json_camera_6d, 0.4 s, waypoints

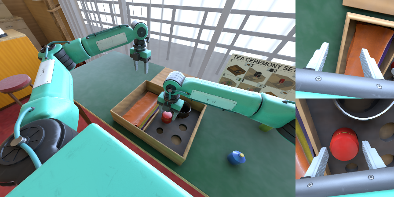R 104 84 564, 1 69 73, 83 41 -39, 65. L -40 -172 644, 0 69 72, 83 40 -39, 60. Base. Camera 533, 0 -70 -72
{"right": {"position": [0.104, 0.084, 0.564], "rotation": [0.565, -0.601, 0.565, 0.825, 0.406, -0.393], "gripper": 0.065}, "left": {"position": [-0.040, -0.172, 0.644], "rotation": [0.558, -0.598, 0.576, 0.830, 0.400, -0.388], "gripper": 0.060}, "base": [0.000, 0.000, 0.000]}

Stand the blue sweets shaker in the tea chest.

{"right": {"position": [0.107, 0.058, 0.531], "rotation": [0.564, -0.601, 0.566, 0.825, 0.406, -0.392], "gripper": 0.065}, "left": {"position": [-0.040, -0.172, 0.644], "rotation": [0.558, -0.598, 0.576, 0.830, 0.401, -0.388], "gripper": 0.060}, "base": [0.000, 0.000, 0.000]}
